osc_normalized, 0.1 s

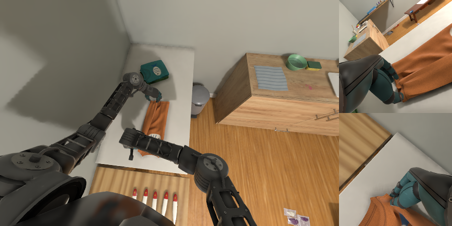R 196 231 42, 16 -40 -90, -34 83 -43, 0, tips 14 39 125, 22 51 126, 4 51 125, -13 47 121. L 504 310 50, -2 3 -100, -37 93 4, 36, tips 15 -21 125, 21 -72 126, 4 -72 125, -12 -73 122. Base. Camera 209 26 834, 32 17 -93, 47 -88 0

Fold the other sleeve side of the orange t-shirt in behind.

[0.000, 0.000, 0.000, 0.000, 0.000, 0.000, 1.00, 0.000, 0.000, 0.000, 0.000, 0.000, 0.000, 0.000, 0.000, 0.000, 0.000, 0.000, 0.000, -0.004, 0.010, 0.000, -0.013, -0.004, -0.001, 0.26, 0.000, 0.000, 0.000, 0.000, 0.000, 0.000, 0.000, 0.000, 0.000, 0.000, 0.000, 0.000, 0.000, 0.000, 0.000]
